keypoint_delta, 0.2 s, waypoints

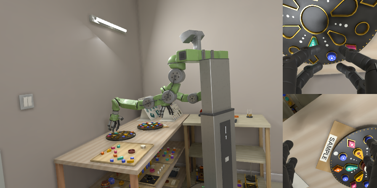R 225 379 1966, 0 100 0, -80 0 -60, 126, tips 18 -74 147, 18 74 147, -18 74 147, -18 -74 147. L -282 429 1726, -21 97 13, -52 0 -85, 29, tips 18 22 147, 18 -22 147, -18 -21 147, -18 21 146. Base. Camera 497, -1 7 100, 100 7 0

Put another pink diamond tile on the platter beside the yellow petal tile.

R500500499500500501500499501 L509496439497497484484498500t500500500i500500500m500499500r500501500 B500500500
